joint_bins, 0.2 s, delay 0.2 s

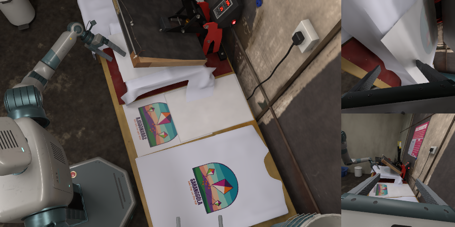R joints 19 54 12 108 -54 75 -51, 531 -325 533, 29 94 -16, 96 -28 9, 128. L joints -13 34 43 86 -101 83 19, 433 610 113, 61 -41 -68, 56 -38 73, 128. Torso joints 888. Camera 421 -301 1635, 12 31 -94, 95 -31 2

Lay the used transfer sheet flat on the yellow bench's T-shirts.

128 128 128 128 128 128 128 255 128 128 128 128 128 128 128 255 128
